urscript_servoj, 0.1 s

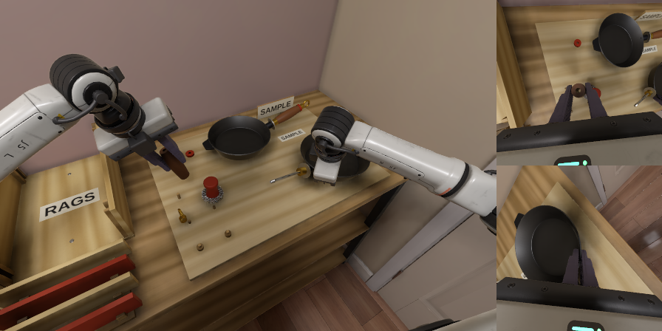R joints 45 47 -52 102 -144 100 168, 507 -359 40, 24 -36 -90, -73 55 -41, 5. L joints 70 22 -64 88 -116 85 67, 572 39 147, 30 -26 -92, 12 -95 30, 29. Torso joints 370. Head -16 46. Camera 147 -22 540, 67 -19 -72, -27 -96 0
servoj([0.7819, 0.8240, -0.9103, 1.7819, -2.5069, 1.7535, 2.9347]) # right
rq_move(245) # right
servoj([1.2272, 0.3910, -1.1146, 1.5413, -2.0324, 1.4778, 1.1764]) # left
rq_move(197) # left
set_torso([0.370])
set_head([-0.2768, 0.8057])

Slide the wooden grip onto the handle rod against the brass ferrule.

servoj([0.7852, 0.8208, -0.9081, 1.7696, -2.4975, 1.7572, 2.9282]) # right
rq_move(255) # right
servoj([1.1916, 0.3847, -1.0682, 1.5703, -2.0131, 1.4647, 1.3269]) # left
rq_move(255) # left
set_head([-0.2743, 0.8045])
